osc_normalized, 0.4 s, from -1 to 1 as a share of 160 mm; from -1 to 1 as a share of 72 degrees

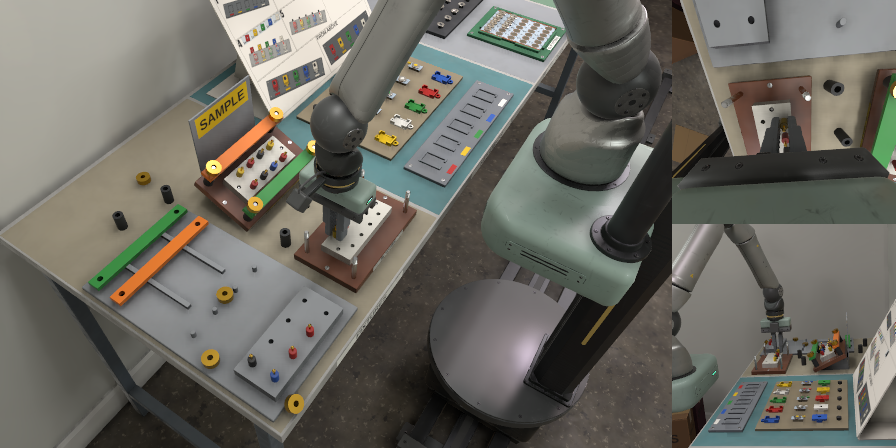R 324 351 50, 0 0 -100, 100 -1 0, 11. Base. Camera 18 841 755, 34 -54 -77, -84 -55 2

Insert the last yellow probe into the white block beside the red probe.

[-0.001, 0.000, -0.024, 0.000, 0.000, 0.000, 0.87, 0.000, 0.000, 0.000]
